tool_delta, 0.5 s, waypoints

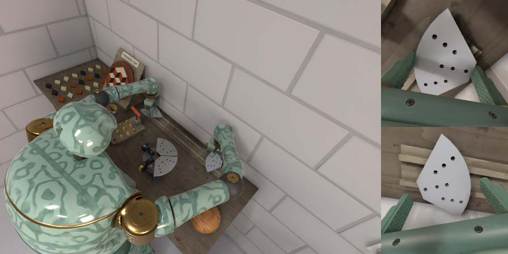R 229 938 620, 0 100 0, -94 0 34, 106. L -141 963 959, 0 100 0, 31 0 95, 87. Base. Camera 992, 8 75 66, 99 -10 0

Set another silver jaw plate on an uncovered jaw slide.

R499501501500500500500 L487466382499500504490 B500500500
